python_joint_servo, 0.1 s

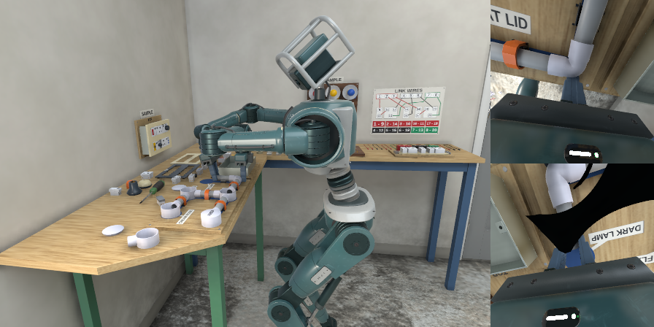R joints 96 21 -103 82 -72 87 60, 465 -74 884, -22 0 -98, 2 100 -1, 23. L joints 88 3 -93 101 -92 88 -81, 339 -74 879, 0 0 -100, 2 -100 0, 0. Torso joints 338. Base. Camera 59 1099 1277, 22 -94 -26, -98 -21 -4
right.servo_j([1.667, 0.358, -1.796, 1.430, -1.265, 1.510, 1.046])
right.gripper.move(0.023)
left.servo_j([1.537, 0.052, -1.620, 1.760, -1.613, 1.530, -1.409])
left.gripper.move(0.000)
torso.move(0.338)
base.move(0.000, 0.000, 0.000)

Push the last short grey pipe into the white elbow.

right.servo_j([1.664, 0.358, -1.794, 1.429, -1.266, 1.503, 1.040])
right.gripper.move(0.000)
left.servo_j([1.537, 0.053, -1.620, 1.760, -1.613, 1.530, -1.409])
